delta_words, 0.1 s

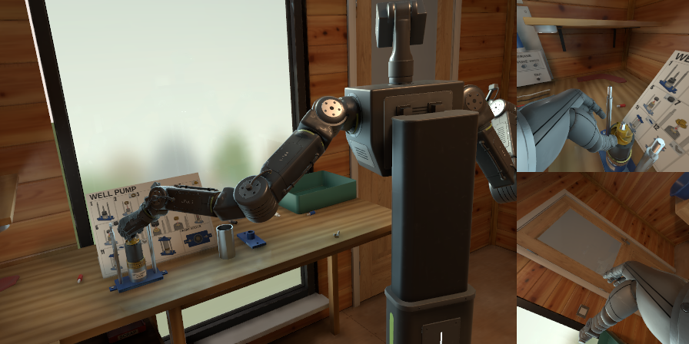R 744 194 1548, -78 -12 61, 59 16 79, 81, tips 13 -10 103, 18 89 104, 3 90 105, -11 90 102, -24 88 86. L -432 470 1143, -26 77 58, 91 -1 42, 20, tips 12 -17 105, 13 -61 105, 5 -37 62, -8 -34 54, -18 -33 50. Base. Camera 656, -2 26 97, 100 8 0

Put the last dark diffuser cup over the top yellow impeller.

R right 0 L left 10 up 40 near 30 tipaway 3 cw 6 tipleft 1 open 5t500506500i500495500m500500500r500500501l500500499 B500500500
